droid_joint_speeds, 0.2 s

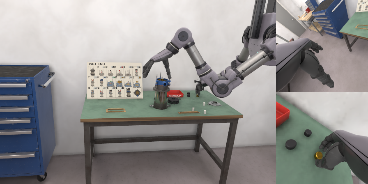R joints -6 42 52 8 -42 81, 284 -749 27, 0 0 -100, 17 -99 0, 36, tips 15 21 124, 23 73 125, 5 72 125, -11 40 66, -27 38 59. L joints 39 3 105 3 -107 1, 590 285 412, 0 0 -100, -100 0 0, 96, tips 15 12 123, 26 -105 124, 5 -106 125, -16 -106 122, -40 -102 103. Torso joints 518. Base. Camera 493 1326 653, 17 -94 -30, -98 -19 4

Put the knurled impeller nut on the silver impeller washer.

[0.16, -0.09, -0.26, -0.09, 0.14, -0.06, 0.63, 0.000, 0.000, 0.000, 0.000, 0.000, 0.000, 0.000, 0.000, 0.000, 0.000, 0.000, 0.000, 0.000, 0.000, 0.000, 0.00, 0.00, 0.00, 0.00, 0.00, 0.00, 0.00, 0.000, 0.000, 0.000, 0.000, 0.000, 0.000, 0.000, 0.000, 0.000, 0.000, 0.000, 0.000, 0.000, 0.000, 0.000, 0.000, 0.000, 0.000, 0.00]
